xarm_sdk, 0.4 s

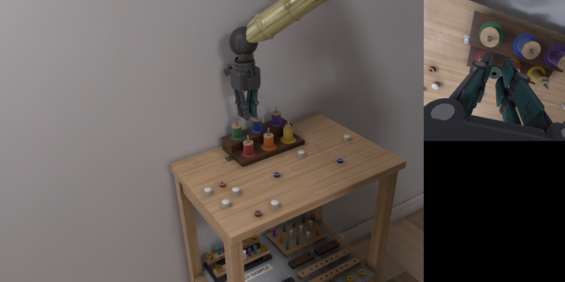R 853 35 157, -1 0 -100, -23 -97 0, 17. Base. Camera -37 897 776, 68 -54 -50, -66 -75 -8
arm.set_servo_cartesian([853.1, 34.7, 157.3, -179.9, 0.7, -13.3])
arm.set_gripper_position(128)
base.move(0.0, 0.0, 0.0)

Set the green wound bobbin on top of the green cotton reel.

arm.set_servo_cartesian([896.3, 45.2, 152.0, -179.7, 0.2, -13.3])
arm.set_gripper_position(79)
base.move(0.1, 0.0, 0.0)
